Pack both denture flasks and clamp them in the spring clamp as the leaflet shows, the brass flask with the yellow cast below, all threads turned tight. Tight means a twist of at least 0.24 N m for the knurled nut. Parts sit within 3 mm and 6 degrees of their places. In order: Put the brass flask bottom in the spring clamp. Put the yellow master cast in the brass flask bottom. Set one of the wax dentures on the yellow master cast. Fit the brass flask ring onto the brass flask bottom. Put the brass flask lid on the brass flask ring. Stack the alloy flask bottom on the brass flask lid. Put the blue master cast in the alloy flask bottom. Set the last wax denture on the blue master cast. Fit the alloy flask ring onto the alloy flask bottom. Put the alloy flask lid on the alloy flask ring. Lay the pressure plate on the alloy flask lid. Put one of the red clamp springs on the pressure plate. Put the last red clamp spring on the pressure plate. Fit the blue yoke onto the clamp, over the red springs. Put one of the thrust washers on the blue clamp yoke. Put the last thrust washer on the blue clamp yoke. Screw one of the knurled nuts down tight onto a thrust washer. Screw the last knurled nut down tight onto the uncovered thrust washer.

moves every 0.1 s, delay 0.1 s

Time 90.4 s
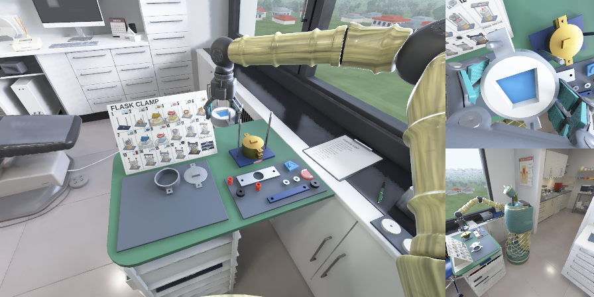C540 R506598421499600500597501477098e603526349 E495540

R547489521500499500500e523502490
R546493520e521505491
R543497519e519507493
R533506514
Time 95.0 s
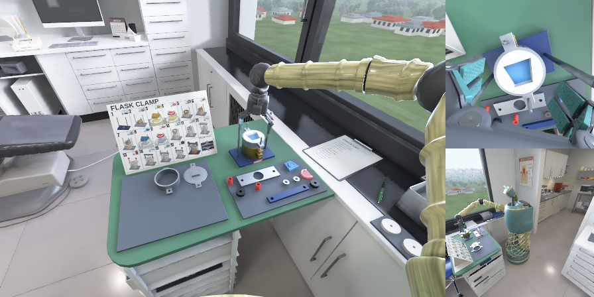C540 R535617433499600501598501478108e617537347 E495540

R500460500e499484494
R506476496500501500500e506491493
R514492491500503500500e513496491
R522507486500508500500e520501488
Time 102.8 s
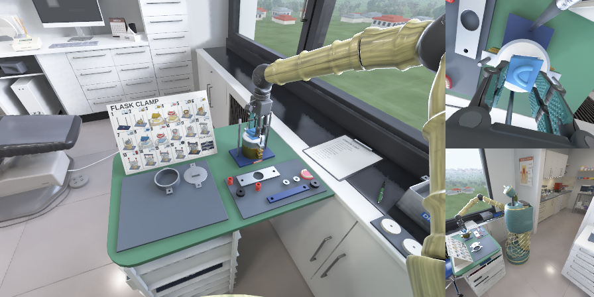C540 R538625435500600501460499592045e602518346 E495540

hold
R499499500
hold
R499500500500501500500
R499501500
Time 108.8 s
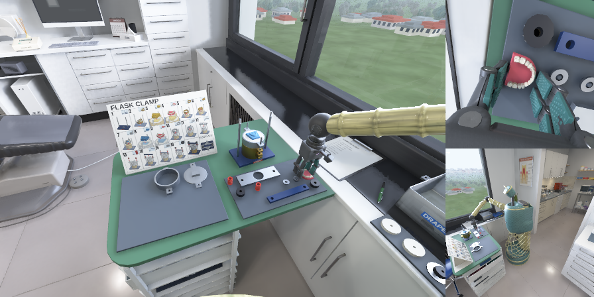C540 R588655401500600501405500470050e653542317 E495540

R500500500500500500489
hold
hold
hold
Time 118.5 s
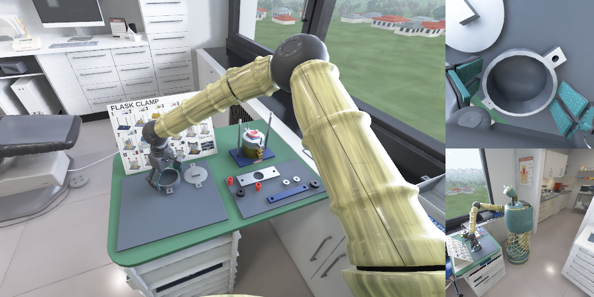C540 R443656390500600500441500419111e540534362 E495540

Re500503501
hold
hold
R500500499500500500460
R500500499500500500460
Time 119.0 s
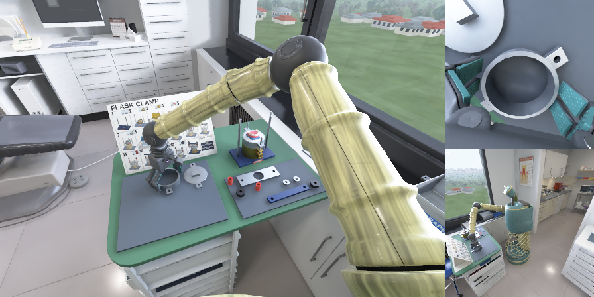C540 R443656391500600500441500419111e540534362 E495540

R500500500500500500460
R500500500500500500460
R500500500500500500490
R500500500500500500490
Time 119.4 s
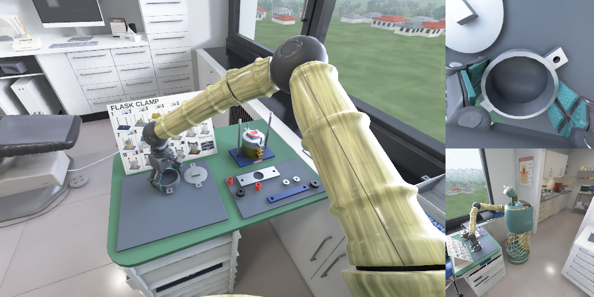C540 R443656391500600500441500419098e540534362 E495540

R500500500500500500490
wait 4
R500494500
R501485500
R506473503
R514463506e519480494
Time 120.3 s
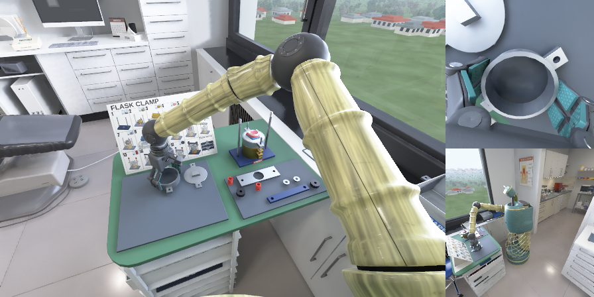C540 R444652391500600500441500419098e542530360 E495540

R523459511500499500500e529480494
R530460514e533482494
R534463516e535483493
R535465517500499499500e534486493
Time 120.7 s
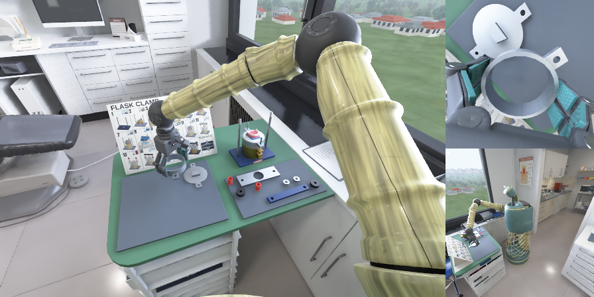C540 R455635396499600500442500419098e556521358 E495540

R536466518
R538468518500499500500
R539470518500498500500e535491491
R539470518e534493491
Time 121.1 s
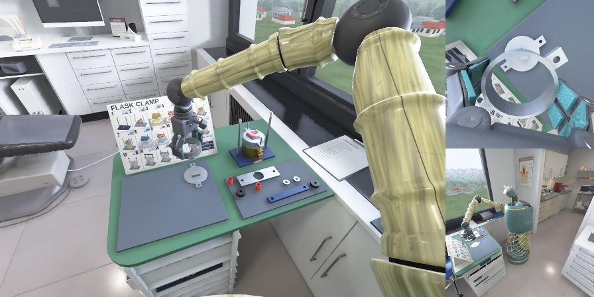C540 R473619405499600501444500417098e573516354 E495540

R540471519499499499500e531493490
R541472519499499499500e530494490
R541473519500499499500e530496490
R541474520501498499500
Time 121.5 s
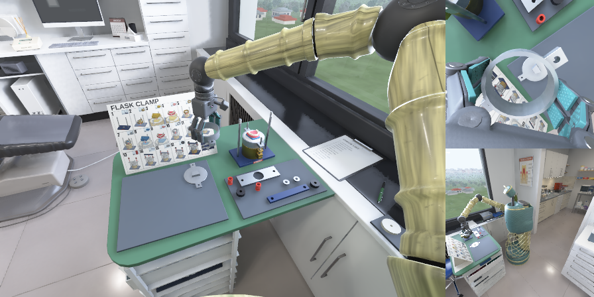C540 R492606413500600500445500416098e587513349 E495540

R542476520
R542478520500499500500e526500490
R543479521500499500500e526503491
R544482521e523503492
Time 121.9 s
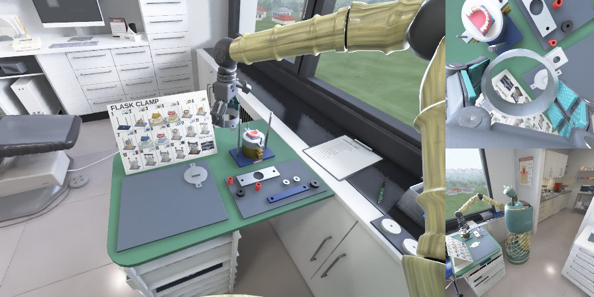C540 R508597421499600500447500415098e599513344 E495540

R545486522500499499500e521504493
R545492521e520506494
R540502518e517508497
R531514515
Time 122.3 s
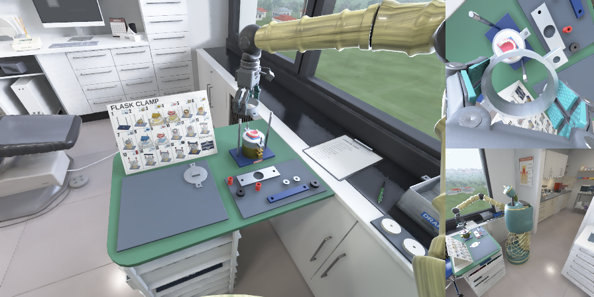C540 R528593430500600500448500415098e608516342 E495540

R518528509500499500500
R506539503
R501543500e502518508
R500542500e502519508
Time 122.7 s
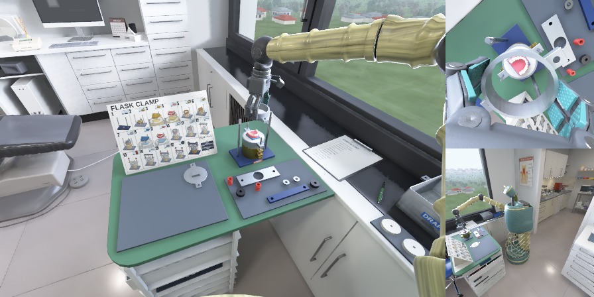C540 R535607434500600500449499414098e610523345 E495540

R500530500e501513506
R500517499e501507503
R499506499
R499501499
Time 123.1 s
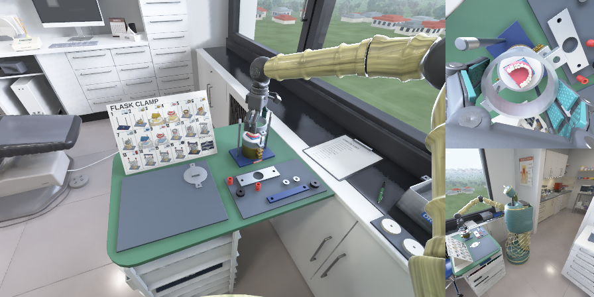C540 R535619434500600500449500414098e610527346 E495540

hold
hold
R499500499
R498501499500501500500
R498502499
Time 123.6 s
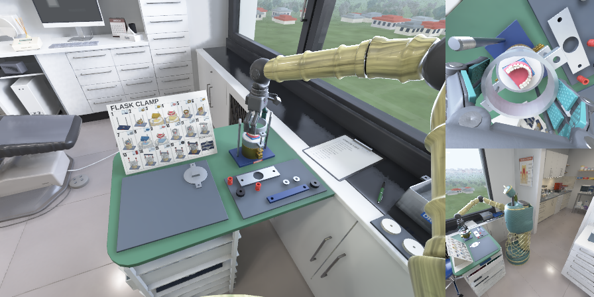C540 R535619433500600500449500414098e610527346 E495540

R499502500
R500503500
R500504500
R500505500
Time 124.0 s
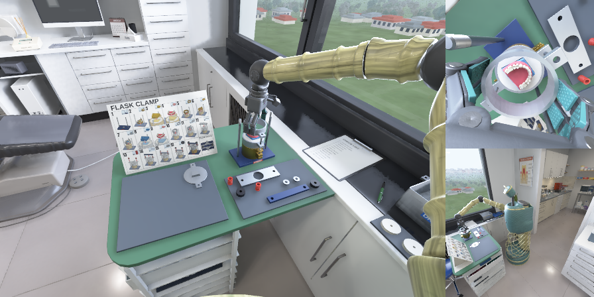C540 R535621433500600500448500415098e610527347 E495540

R499505499
R499505499
R500504500
R500504500
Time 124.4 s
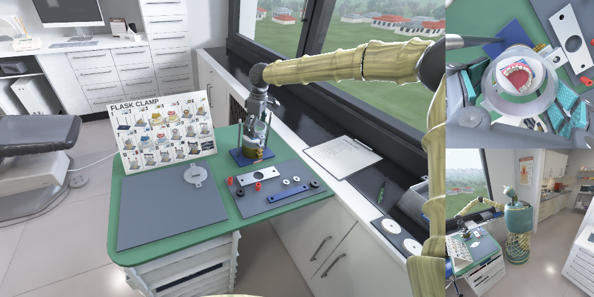C540 R535623433500600500448500415098e609528347 E495540

R500505500
R499505499
R499504499
R499504500
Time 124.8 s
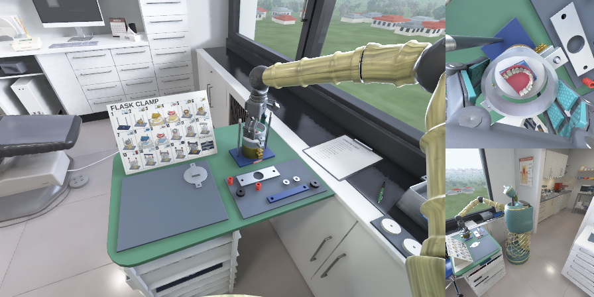C540 R535626433500600500448500415098e609529348 E495540

R500505500
R500505500e502505501
R499505499
R499504499
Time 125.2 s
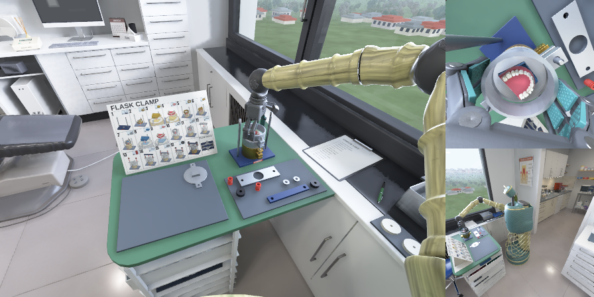C540 R535628433500600500448500415098e609531348 E495540

R500503500
R500502500
R500502499
hold
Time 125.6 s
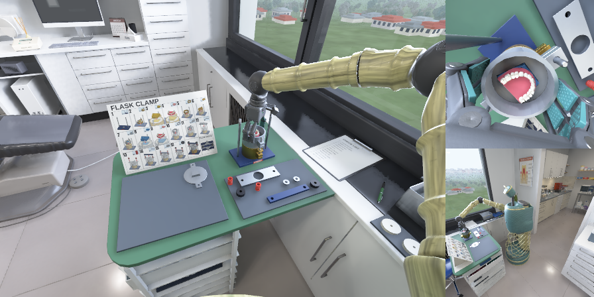C540 R535630433500600500448500415098e609531349 E495540

R499500500
hold
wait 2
R500500500501500500510
R500500500501500500509
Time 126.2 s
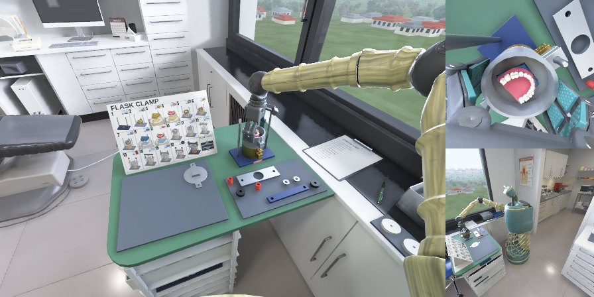C540 R535630434499600500448500415098e609531349 E495540

hold
hold
hold
hold
R500494499
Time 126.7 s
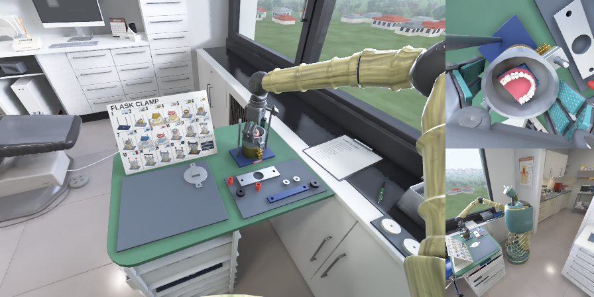C540 R535630434499600500448500415107e609531349 E495540

R500485499
R499472500e501490495
R499461500e501485493
R500454500e501482491
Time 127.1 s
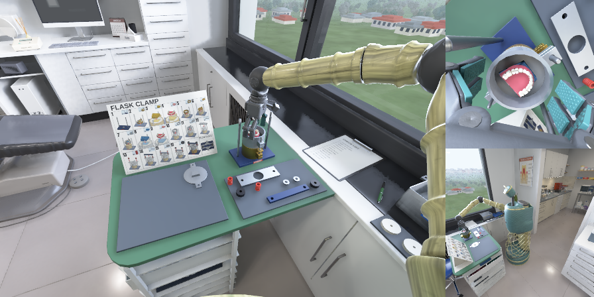C540 R535619433499600501448500415107e610526346 E495540

R500451499e500481491
R497453498499500499500e498482492
R493458497499499499500e495483494
R483471492500496499500e492487497
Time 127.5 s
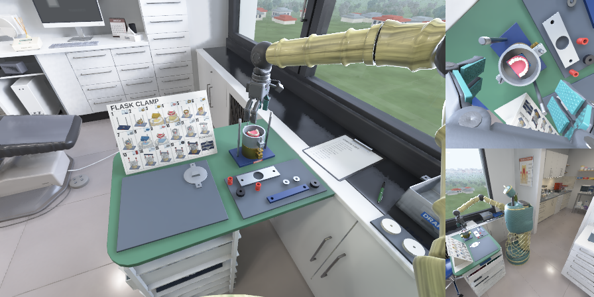C540 R534601433500600500448500414107e610518343 E495540

R473484486500494500500
R464499480500490500500
R459510478500486500500e484498507
R457518477499484500500e484504510
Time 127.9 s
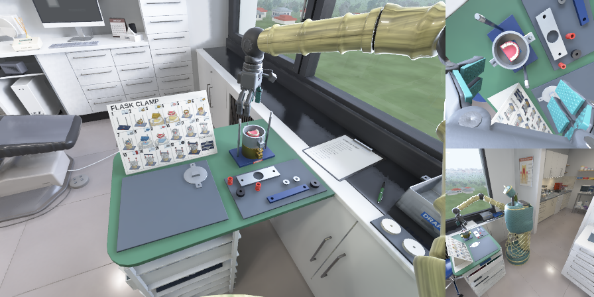C540 R521596426500600501459501409107e604515344 E495540

R458522478499483500500e483507512
R461525479500483500500e483508512
R461527478500483500500e482509512
R462528479500483501500e481511512
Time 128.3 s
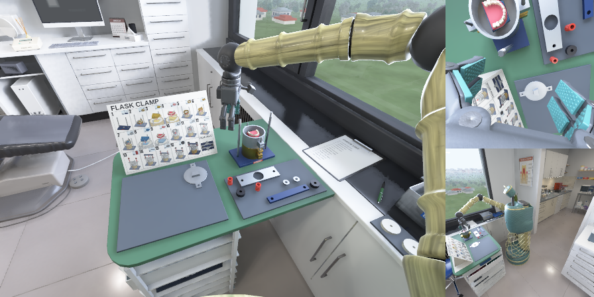C540 R503606416500600500484500401107e596519349 E495540

R464530480500484501500e480512513
R465531480500483500500e479514514
R465532481500483500500
R466534481500485501500
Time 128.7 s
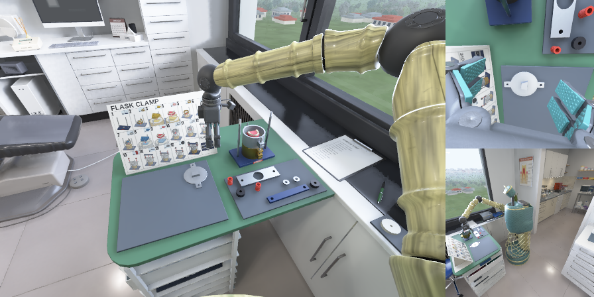C540 R487620408501600500511500401107e585525355 E495540

R468535482500486501500e477518513
R472534485500489501500e478519512
R477533488500494500500e480517510
R486525492500497500500
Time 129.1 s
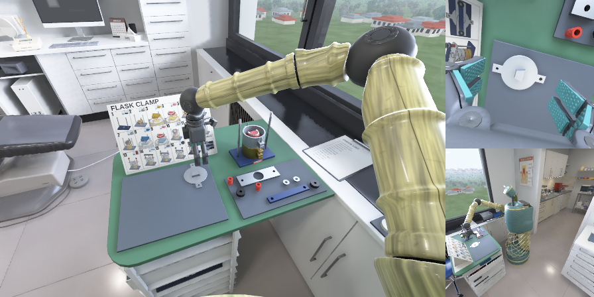C540 R474635400500600500529500404107e575532360 E495540

R493515496
R498507498
hold
hold
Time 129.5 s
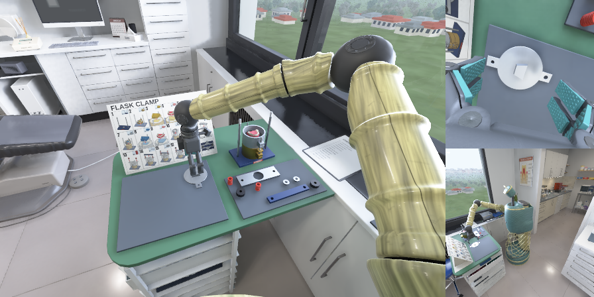C540 R471642399500600500531500405107e573534361 E495540

hold
R500505500500500500460
R500513500500500500460
R500522500500500500460
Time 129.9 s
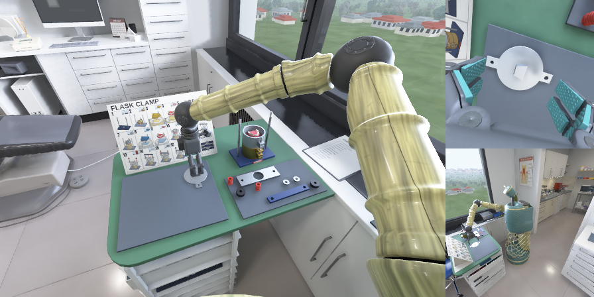C540 R471644399500600500531500405091e572535362 E495540

R500527500500500500460e497515505
R500522499500500500471e499513504
R500513499e498509503
R500504500
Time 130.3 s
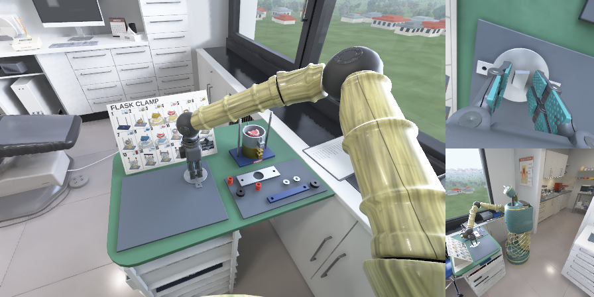C540 R471653399500600500531500405037e571540363 E495540

R500501500
hold
hold
R500500499500500500463
hold
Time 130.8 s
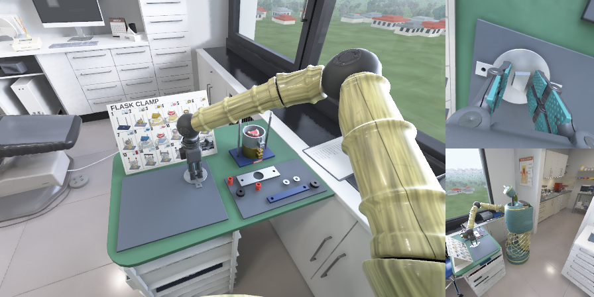C540 R471654399500600500531500405037e571541364 E495540

hold
hold
hold
hold
R499493500
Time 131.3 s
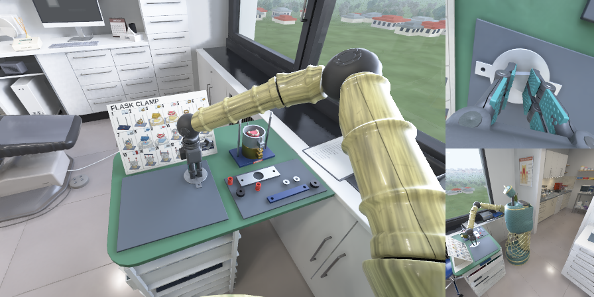C540 R471654399500600500531500405022e571540364 E495540

R500485500
R502472501
R504461502e511481492
R509454505e516481491
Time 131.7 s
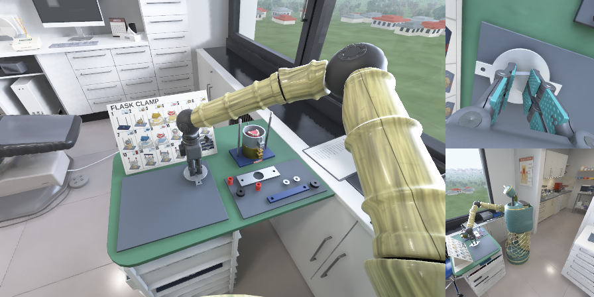C540 R472645399500600500531500405022e574534361 E495540

R515452508500499500500e519480489
R519454511e521480488
R523456513500499500500e522483488
R526458515500498500500e523486488
